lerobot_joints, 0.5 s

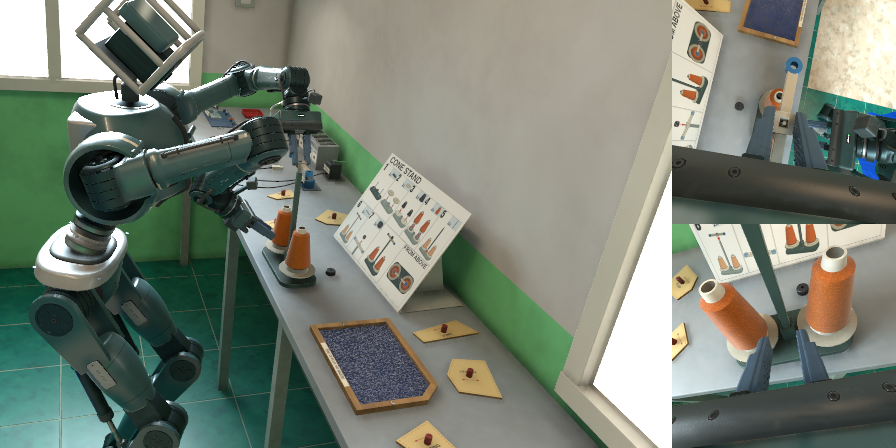R joints 111 -11 -122 126 -143 81 -45, 355 87 115, 76 29 -59, 35 -94 -1, 28. L joints 109 55 -85 116 -66 69 -7, 418 111 308, 18 -54 -82, -94 -34 1, 21. Torso joints 361. Base. Camera 398 -1441 861, 7 91 -42, 99 -2 13
{"right_j1.pos": 110.9, "right_j2.pos": -11.0, "right_j3.pos": -121.9, "right_j4.pos": 126.1, "right_j5.pos": -142.8, "right_j6.pos": 80.8, "right_j7.pos": -44.9, "right_grip.pos": 26, "left_j1.pos": 109.4, "left_j2.pos": 55.4, "left_j3.pos": -85.2, "left_j4.pos": 115.5, "left_j5.pos": -65.7, "left_j6.pos": 69.3, "left_j7.pos": -7.4, "left_grip.pos": 19, "t1.pos": 361.1, "forward.pos": 0.0, "left.pos": 0.0, "turn_left.pos": 0.0}

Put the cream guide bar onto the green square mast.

{"right_j1.pos": 110.9, "right_j2.pos": -10.9, "right_j3.pos": -122.0, "right_j4.pos": 125.9, "right_j5.pos": -142.8, "right_j6.pos": 80.6, "right_j7.pos": -45.0, "right_grip.pos": 26, "left_j1.pos": 107.1, "left_j2.pos": 56.4, "left_j3.pos": -86.2, "left_j4.pos": 117.1, "left_j5.pos": -67.9, "left_j6.pos": 67.2, "left_j7.pos": -7.7, "left_grip.pos": 0, "t1.pos": 361.1, "forward.pos": -0.1, "left.pos": 0.2, "turn_left.pos": 0.0}
